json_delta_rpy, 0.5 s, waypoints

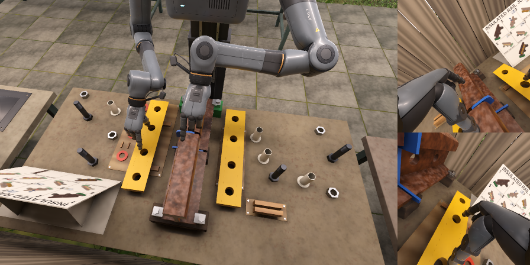R 467 -201 83, 4 0 -100, 99 -12 4, 66, tips 17 -10 123, 29 101 125, 6 44 75, -13 41 67. L 494 7 255, 6 -2 -100, -100 5 -6, 68, tips 16 11 122, 29 -103 125, 6 -44 78, -13 -41 66. Base. Camera 840 87 795, -51 -8 -86, -15 99 0

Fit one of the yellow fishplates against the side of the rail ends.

{"right": {"position": {"x": 0.2, "y": 0.5, "z": 0.7}, "thumb": {"thumb_x": 0.1, "thumb_y": -0.1, "thumb_z": 0.0}, "index": {"index_x": 0.1, "index_y": 1.6, "index_z": -0.2}, "middle": {"middle_x": 0.0, "middle_y": 0.2, "middle_z": 0.7}, "ring": {"ring_x": 0.1, "ring_y": 0.0, "ring_z": -0.1}}, "left": {"position": {"x": -1.9, "y": 19.2, "z": -6.8}, "rotation": {"roll": -0.3, "pitch": 0.0, "yaw": 0.0}, "grip": 0.67, "thumb": {"thumb_x": 0.1, "thumb_y": -0.7, "thumb_z": 0.6}, "index": {"index_x": -0.1, "index_y": -0.3, "index_z": 0.2}, "middle": {"middle_x": 0.0, "middle_y": 0.8, "middle_z": -4.1}, "ring": {"ring_x": -0.2, "ring_y": -0.1, "ring_z": -0.5}}}
